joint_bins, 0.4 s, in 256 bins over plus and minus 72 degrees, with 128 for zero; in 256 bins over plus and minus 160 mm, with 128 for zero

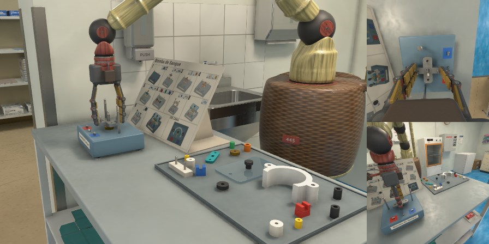R joints 39 47 20 58 1 55 -107, 614 -476 97, 0 1 -100, 92 -38 0, 69. Torso joints 310. Camera 1337 393 401, -76 -58 -28, -61 79 0

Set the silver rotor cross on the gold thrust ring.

128 129 128 128 128 127 128 110 128
